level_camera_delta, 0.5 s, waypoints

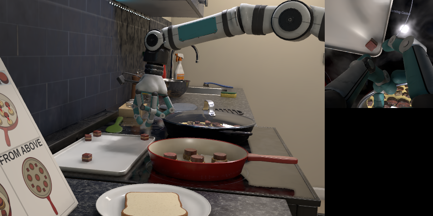R -42 222 1205, -11 99 -8, 80 14 58, 39, tips 0 28 100, 21 -7 146, 16 22 108, -16 22 108, -21 -7 146. Base. Camera 282, 1 15 99, 100 -4 0

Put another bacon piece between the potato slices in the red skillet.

R500517489500500500499t500500500i500500500l500500500
